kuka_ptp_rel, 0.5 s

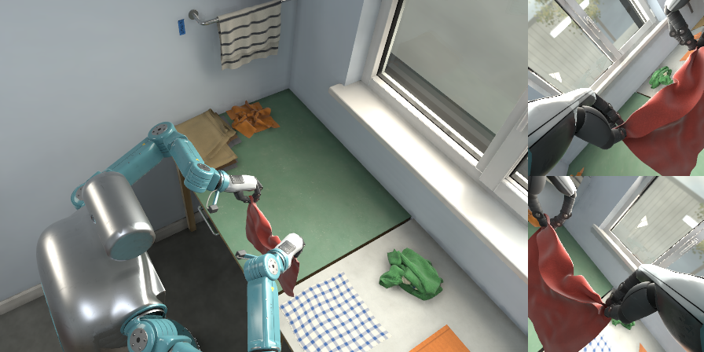R joints 136 64 -102 124 73 -59 52, 525 -210 1113, 28 9 -95, 91 28 30, 0, tips 14 35 125, 21 48 125, 4 51 126. L joints 108 22 -71 114 51 -96 73, 524 15 1113, 29 -6 -96, -94 19 -29, 0, tips 15 -39 123, 21 -54 125, 4 -55 124. Torso joints 238. Base. Camera 111 -658 2218, 35 52 -78, 85 -52 3

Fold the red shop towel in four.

R: PTP_REL {A1 1.07, A2 -0.90, A3 1.20, A4 4.12, A5 1.13, A6 -3.82, A7 4.06}
L: PTP_REL {A1 -0.41, A2 4.38, A3 2.34, A4 6.20, A5 3.84, A6 -2.83, A7 0.84}
L: GRIP(0.0)
